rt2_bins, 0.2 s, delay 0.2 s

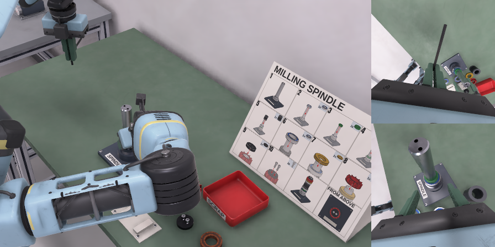R 525 -36 109, 17 62 -76, 97 -26 1, 70. L 496 216 272, 1 0 -100, 66 -75 1, 4. Base. Camera -9 -892 1006, 49 59 -64, 77 -64 1

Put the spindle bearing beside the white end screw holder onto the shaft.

0 124 113 109 128 128 128 92 128 128 128 128 128 128 255 128 128 128
